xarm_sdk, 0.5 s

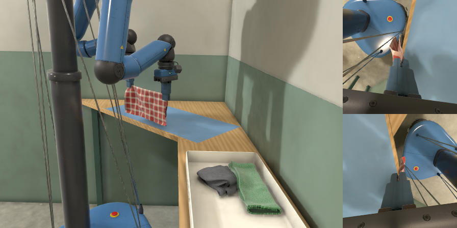R 274 -101 968, 2 1 -100, -94 -35 -3, 2. L 185 139 987, 0 0 -100, 94 34 0, 2. Base. Camera -195 -1195 1241, 40 87 -28, 91 -41 2
right.set_servo_cartesian([274.4, -101.4, 968.2, -178.5, 0.1, -69.5])
right.set_gripper_position(20)
left.set_servo_cartesian([185.4, 139.1, 986.7, 179.8, 0.0, 110.1])
left.set_gripper_position(18)
base.move(0.0, 0.0, 0.0)

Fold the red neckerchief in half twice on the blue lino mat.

right.set_servo_cartesian([274.5, -101.4, 968.2, -178.5, 0.1, -69.5])
right.set_gripper_position(0)
left.set_servo_cartesian([185.4, 139.4, 986.6, 179.9, 0.0, 110.1])
left.set_gripper_position(0)
